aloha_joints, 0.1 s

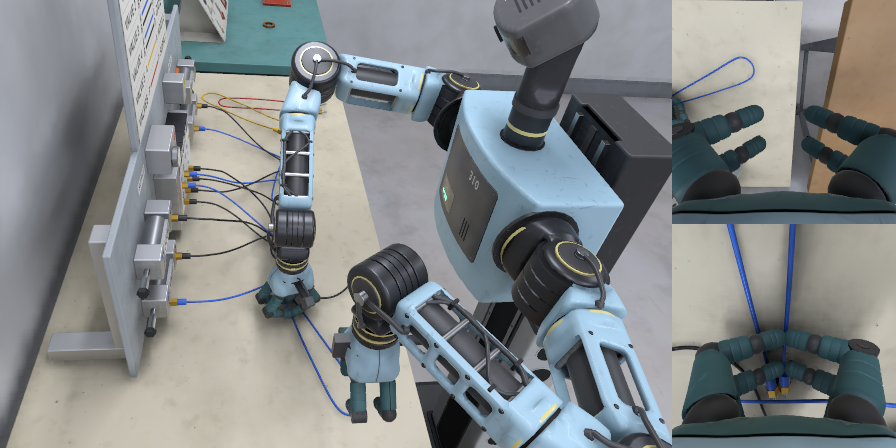R joints 99 15 -125 105 91 -56 67, 386 -34 -7, 0 0 -100, 94 33 0, 0, tips 19 -5 110, 19 8 110, -19 8 110, -19 -8 110. L joints 98 85 -85 139 101 -98 -35, 317 277 191, 0 0 -100, 1 100 0, 35, tips 19 26 110, 19 -26 110, -19 -26 111, -19 26 110. Torso joints 686. Base. Camera 472 675 842, -17 -74 -65, -99 13 11
[1.707, 1.481, -1.475, 2.433, 1.755, -1.713, -0.614, 0.31, 0.019, 0.026, 0.110, 0.019, -0.026, 0.110, -0.019, -0.026, 0.111, -0.019, 0.026, 0.110, 1.731, 0.268, -2.180, 1.824, 1.588, -0.986, 1.170, 0.00, 0.019, -0.005, 0.110, 0.019, 0.008, 0.110, -0.019, 0.008, 0.110, -0.019, -0.008, 0.110, 0.686, 0.000, 0.000, 0.000]

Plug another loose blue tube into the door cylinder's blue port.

[1.707, 1.479, -1.474, 2.430, 1.757, -1.714, -0.615, 0.31, 0.019, 0.025, 0.110, 0.019, -0.026, 0.110, -0.019, -0.026, 0.111, -0.019, 0.026, 0.110, 1.723, 0.264, -2.185, 1.817, 1.584, -0.982, 1.169, 0.00, 0.019, 0.004, 0.102, 0.019, -0.006, 0.098, -0.019, -0.006, 0.098, -0.019, 0.006, 0.098, 0.685, 0.000, 0.000, 0.000]
